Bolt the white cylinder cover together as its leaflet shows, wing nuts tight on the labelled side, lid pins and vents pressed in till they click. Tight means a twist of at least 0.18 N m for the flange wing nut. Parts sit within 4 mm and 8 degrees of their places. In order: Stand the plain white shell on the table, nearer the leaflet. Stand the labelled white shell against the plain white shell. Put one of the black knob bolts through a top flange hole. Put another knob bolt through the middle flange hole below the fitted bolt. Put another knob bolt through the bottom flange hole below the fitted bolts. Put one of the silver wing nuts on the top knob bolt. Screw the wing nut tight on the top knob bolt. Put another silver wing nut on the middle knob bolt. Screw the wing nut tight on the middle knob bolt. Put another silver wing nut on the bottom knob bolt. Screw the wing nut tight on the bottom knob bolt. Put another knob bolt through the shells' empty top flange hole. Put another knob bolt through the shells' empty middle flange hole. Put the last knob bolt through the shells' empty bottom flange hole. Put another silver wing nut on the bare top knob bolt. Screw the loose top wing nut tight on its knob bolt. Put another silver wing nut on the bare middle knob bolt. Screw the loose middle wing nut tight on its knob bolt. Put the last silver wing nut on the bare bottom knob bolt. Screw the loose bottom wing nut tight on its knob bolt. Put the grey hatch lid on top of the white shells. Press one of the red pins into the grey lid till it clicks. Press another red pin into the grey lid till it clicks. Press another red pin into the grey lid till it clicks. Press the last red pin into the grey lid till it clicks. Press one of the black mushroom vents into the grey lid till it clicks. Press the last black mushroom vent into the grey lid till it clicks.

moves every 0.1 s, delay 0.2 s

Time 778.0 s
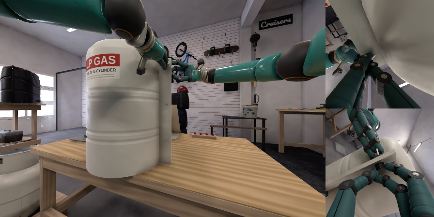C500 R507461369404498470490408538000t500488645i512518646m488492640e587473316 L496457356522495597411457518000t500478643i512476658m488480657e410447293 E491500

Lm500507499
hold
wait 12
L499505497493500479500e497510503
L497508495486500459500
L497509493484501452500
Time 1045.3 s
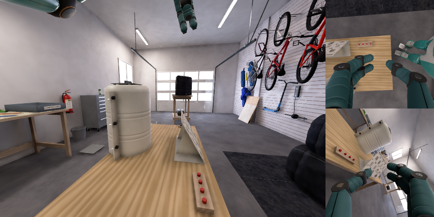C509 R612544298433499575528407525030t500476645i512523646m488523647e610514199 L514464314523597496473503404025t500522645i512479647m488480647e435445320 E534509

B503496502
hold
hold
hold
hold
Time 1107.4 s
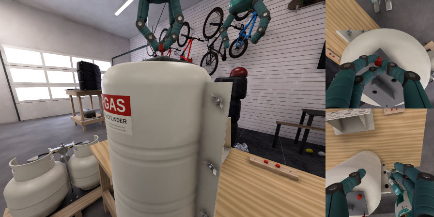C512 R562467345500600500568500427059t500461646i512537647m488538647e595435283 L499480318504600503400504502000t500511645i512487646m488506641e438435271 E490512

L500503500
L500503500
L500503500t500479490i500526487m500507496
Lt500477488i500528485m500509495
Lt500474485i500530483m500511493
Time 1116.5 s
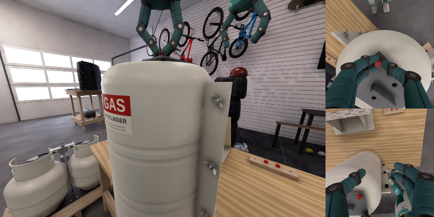C512 R562467345500600500568500427059t500461646i512537647m488538647e595434283 L499483317500600500400500501005t500511644i512490646m488488646e440436272 E490512

L500495500t500503499i500496499m500497499
L500491500t500508501i500491500m500494500
L500488500i500492501e504492496
L500482500
L500479499
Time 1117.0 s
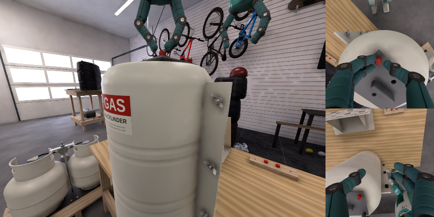C512 R562467345500600500568500427059t500461646i512537647m488538647e595435283 L499479317500600500400500501019t500518644i512483646m488482646e440435272 E490512

L500482500
L500486500
L500493500t500501500
hold
hold
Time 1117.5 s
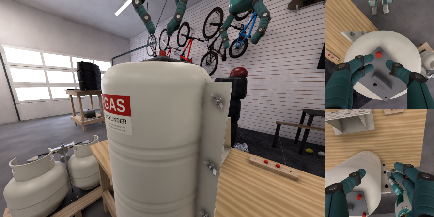C512 R562467345500600500568500427059t500461646i512537647m488538647e595435283 L499470317500600500400500501025t500521645i512479646m488480646e444431270 E490512

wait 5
B498499500
B494497501
R501500499 L501500499 B488494502
B481490503
B475486505
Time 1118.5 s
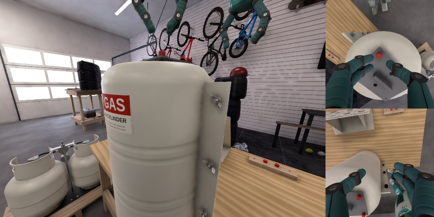C512 R562467345500600500568500427059t500461646i512537647m488538647e595434283 L499470317500600500400500501025t500522645i512479646m488480646e444431270 E490512

B469483506
B464480506
B459478507
B454476508
B450473509
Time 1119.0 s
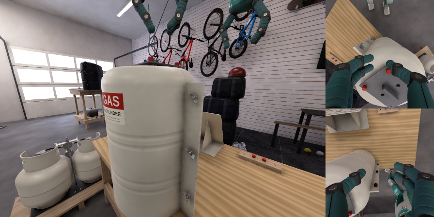C512 R562467345500600500568500427059t500461646i512537647m488538647e594435285 L499470317500600500400500501025t500522645i512479646m488480646e443431272 E490512

B447471509
B444469510
B441468510
B439467511
B438467511
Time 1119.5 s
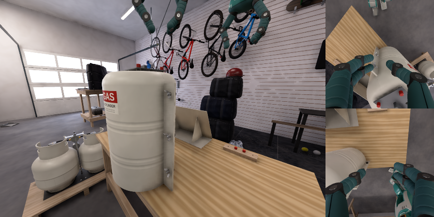C512 R562467345500600500568500427059t500461646i512537647m488538647e593435285 L499470317500600500400500501025t500522645i512479646m488480646e442431273 E490512

B438466511
B439466511
B439467511
B440468510
B443469510
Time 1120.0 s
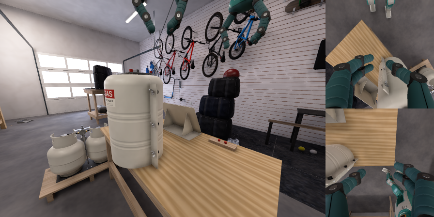C512 R562467345500600500568500427059t500461646i512537647m488538647e593435286 L499470317500600500400500501025t500522645i512479646m488480646e442431273 E490512

B446471510
B449472509
B453474508
B458477507
B462480507
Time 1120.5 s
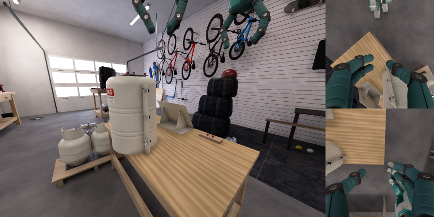C512 R562467345500600500568500427059t500461646i512537647m488538647e593435285 L499470317500600500400500501025t500522645i512479646m488480646e442431272 E490512

B467483506
B473485505
B479488503
B485492502
B492496502
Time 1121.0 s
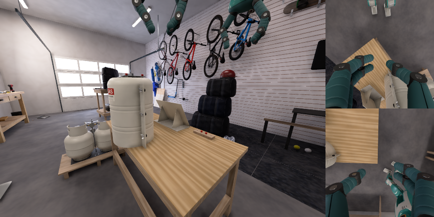C512 R562467345500600500568500427059t500461646i512537647m488538647e594435284 L499470317500600500400500501025t500522645i512479646m488480646e443431271 E490512

hold
hold
hold
hold
hold
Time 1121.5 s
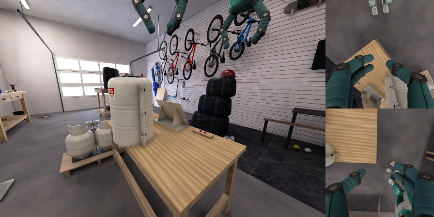C512 R562467345500600500568500427059t500461646i512537647m488538647e595435283 L499470317500600500400500501025t500522645i512479646m488480646e444431269 E490512

hold
hold
hold
hold
hold
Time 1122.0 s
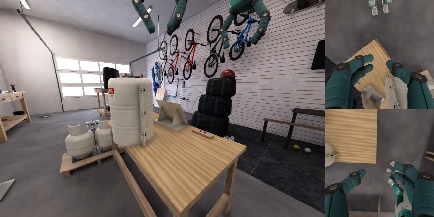C512 R562467345500600500568500427059t500461646i512537647m488538647e595435283 L499470317500600500400500501025t500522645i512479646m488480646e444431270 E490512

hold
B501499500
B502497501
B502495501
B503493501
B504491501
B505489502
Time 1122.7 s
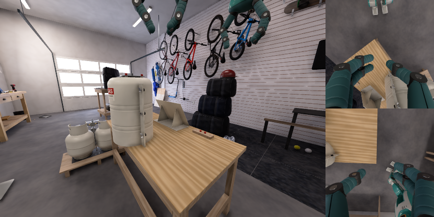C512 R562467345500600500568500427059t500461646i512537647m488538647e595435283 L499470317500600500400500501025t500522645i512479646m488480646e444431270 E490512

B506487502
B507486502
B508484503
B509482503
B510481503
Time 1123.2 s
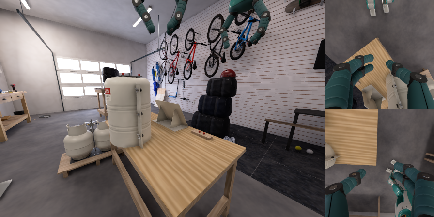C512 R562467345500600500568500427059t500461646i512537647m488538647e595435283 L499470317500600500400500501025t500522645i512479646m488480646e444431270 E490512

B510479504
B511478504
B512476504
B512475504
B513473505
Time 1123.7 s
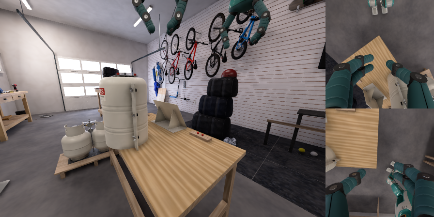C512 R562467345500600500568500427059t500461646i512537647m488538647e595435283 L499470317500600500400500501025t500522645i512479646m488480646e444431270 E490512

B514472505
B515470505
B515469505
B516468505
B516467505
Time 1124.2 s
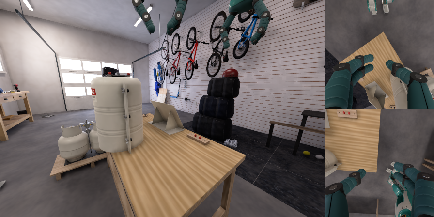C512 R562467345500600500568500427059t500461646i512537647m488538647e595435283 L499470317500600500400500501025t500522645i512479646m488480646e444431270 E490512

B517466506
B517465506
B518464506
B518463506
B518463506
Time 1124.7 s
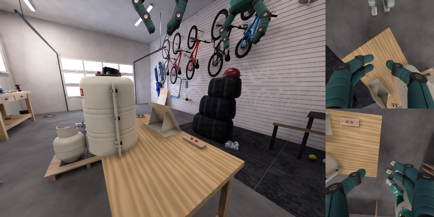C512 R562467345500600500568500427059t500461646i512537647m488538647e595435283 L499470317500600500400500501025t500522645i512479646m488480646e444431270 E490512

B518462506
B519461507
B520461507
B520461507
B520460507
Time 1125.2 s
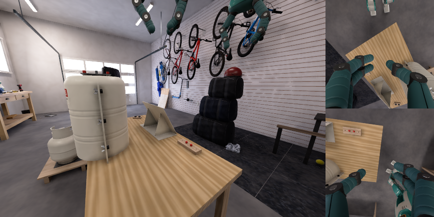C512 R562467345500600500568500427059t500461646i512537647m488538647e595435283 L499470317500600500400500501025t500522645i512479646m488480646e444431270 E490512

B519460507
B519460506
B519461506
B520460507
B520460507
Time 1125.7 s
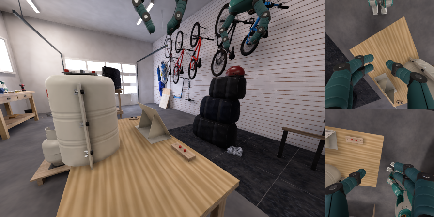C512 R562467345500600500568500427059t500461646i512537647m488538647e595435283 L499470317500600500400500501025t500522645i512479646m488480646e444431270 E490512

B520460507
B519461506
B519461506
B519462507
B519462507
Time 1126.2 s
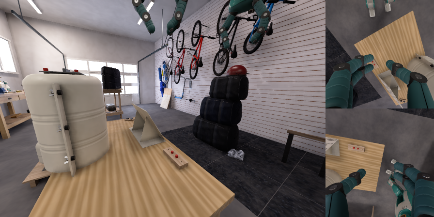C512 R562467345500600500568500427059t500461646i512537647m488538647e595435283 L499470317500600500400500501025t500522645i512479646m488480646e444431270 E490512

B518463506
B518464506
B517465506
B517466506
B517466505
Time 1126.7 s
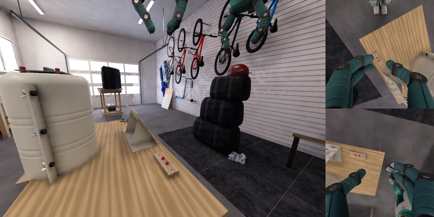C512 R562467345500600500568500427059t500461646i512537647m488538647e595435283 L499470317500600500400500501025t500522645i512479646m488480646e444431270 E490512

B516467505
B515468505
B515470506
B514471505
B514472505
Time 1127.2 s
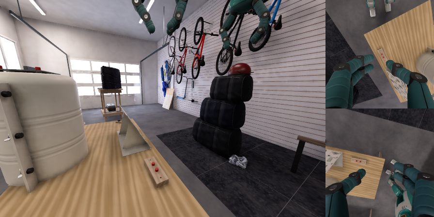C512 R562467345500600500568500427059t500461646i512537647m488538647e595435283 L499470317500600500400500501025t500522645i512479646m488480646e444431270 E490512

B513474504
B512476504
B511476504
B511478504
B510480503
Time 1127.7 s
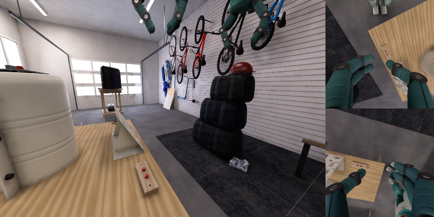C512 R562467345500600500568500427059t500461646i512537647m488538647e595435283 L499470317500600500400500501025t500522645i512479646m488480646e444431270 E490512

B509481503
B508483503
B508485503
B507486502
B506488502
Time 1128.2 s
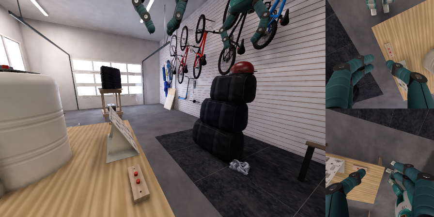C512 R562467345500600500568500427059t500461646i512537647m488538647e595435283 L499470317500600500400500501025t500522645i512479646m488480646e444431270 E490512

B505490502
B504492501
B503494501
B502496501
B501497501
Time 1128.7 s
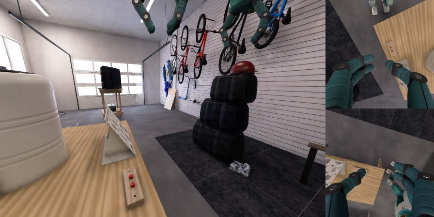C512 R562467345500600500568500427059t500461646i512537647m488538647e595435283 L499470317500600500400500501025t500522645i512479646m488480646e444431270 E490512

hold
hold
hold
hold
hold
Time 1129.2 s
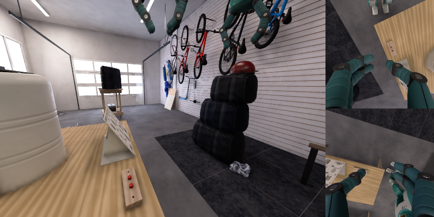C512 R562467345500600500568500427059t500461646i512537647m488538647e595435283 L499470317500600500400500501025t500522645i512479646m488480646e444431270 E490512

hold
E512508
E538527
E571550
E597569
E608577
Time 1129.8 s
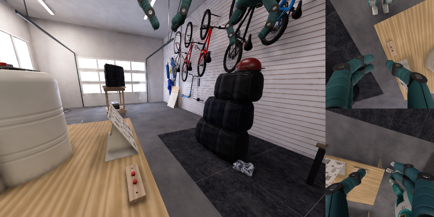C514 R569466342500600500564500423059t500461646i512537647m488538647e598434278 L504469317500600500400500507025t500522645i512479646m488480646e446430273 E493515

E600571
E573552
hold
hold
hold
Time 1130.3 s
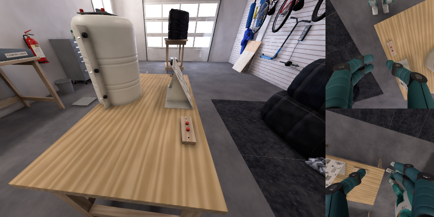C535 R617457294500600500518500402059t500461646i512537647m488538647e612424224 L548460304500600500416500555025t500522645i512479646m488480646e477421294 E523535

hold
hold
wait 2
R500504501 L500503501e502506504
R501512502499500501500e506515505 L501511502499500501500e505522512
R502521503498500501500e511528508 L501521503498500501500e508537520
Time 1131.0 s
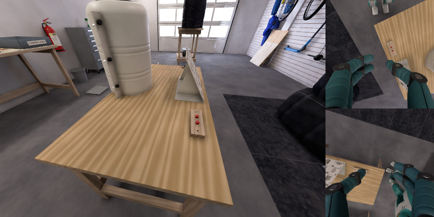C538 R621456288500600500513500401059t500461646i512537647m488538647e611423218 L553459302500600500420500559025t500522645i512479646m488480646e481420295 E526538

R502525503e514534506 L501525503e508542522
R500524501500500500500e514533503 L501523501e506541519
R499521498e511530502 L499521499e506535515
R499516498e508526502 L499517499e506530511
R499518499e507524501 L499518499e505529509
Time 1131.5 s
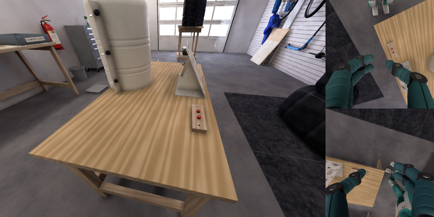C538 R622459290499600498513498401059t500461646i512537647m488538647e618428221 L554461304499600498420500560025t500522645i512479646m488480646e484429306 E526538

R500516500e505519500 L500516499e503523506
R500511500e502514500 L500512500e502515504
R499515499e503517499 L500515499e501517505
R499515499500500500500e503517499 L499515499e501516504
R500513500501500500500e502515499 L500514500e500515503
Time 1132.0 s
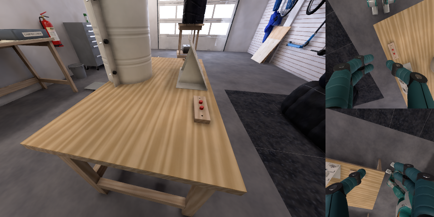C538 R623455291499600498513498401059t500461646i512537647m488538647e621427223 L555458305499600498420500560025t500522645i512479646m488480646e487430312 E526538

R500517499e503518499 L500518499501500500500e500518504
R500516499e503518499 L500516499e500517504
R500513499e502515499 L500513499e500514503
R499512500e501514499 L499512499e500513502
R499511499501500499500e501514500 L499511499e500513502
